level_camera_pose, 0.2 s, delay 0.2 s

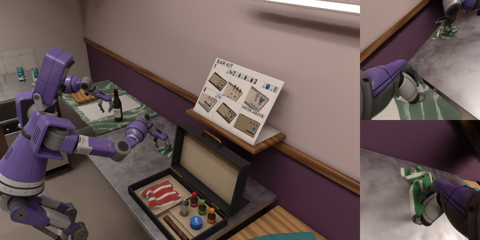R -113 1059 1576, -2 100 0, 99 1 -10, 36, tips 15 21 124, 21 72 126, 4 73 125, -12 73 121. L -494 927 1818, 0 100 0, -98 0 -20, 25, tips 15 -27 124, 21 -66 125, 4 -67 125, -12 -67 122. Base. Camera 1077, 0 48 88, 100 0 0
R472765644498600500599501490036t500500500i500500500m500500500r500500500 L377732704500600500402500480025t500500500i500500500m500500500r500500500 B500500500

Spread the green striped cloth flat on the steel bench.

R472767644499600500599501490034t500502500i500497500m500498500r500498500 L377732704500600500402500480024
